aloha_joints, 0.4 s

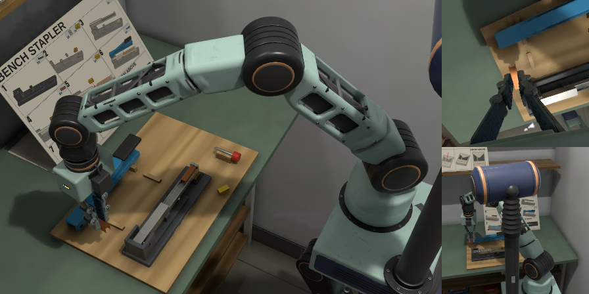R joints -38 38 -8 81 5 61 35, 512 309 950, 1 0 -100, -10 -100 0, 12. Torso joints 328. Camera -35 766 1909, 33 -58 -74, -87 -49 0
[-0.657, 0.660, -0.131, 1.413, 0.089, 1.067, 0.606, 0.09, 0.328]

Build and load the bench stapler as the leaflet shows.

[-0.682, 0.570, -0.205, 1.542, 0.125, 1.040, 0.846, 0.00, 0.328]
